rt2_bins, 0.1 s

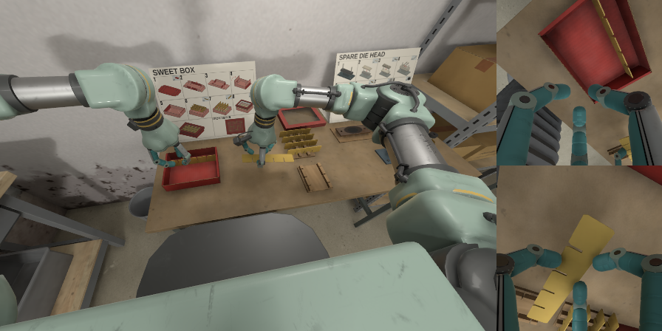R 469 -112 935, -3 8 -100, 99 -10 -4, 39, tips 0 -31 132, 22 13 131, -22 14 132. L 455 147 992, 4 -8 -100, 100 -6 4, 27, tips 0 21 147, 19 -10 146, -18 -10 147. Base. Head -10 53. Camera 100 -12 1396, 59 -10 -80, -17 -99 0

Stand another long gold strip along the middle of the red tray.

0 131 132 135 141 140 110 211 128 128 128 128 128 128 128 128 128 126 123 132 122 122 108 207 128 128 128 128 128 128 128 128 128 128 128 128 128 128
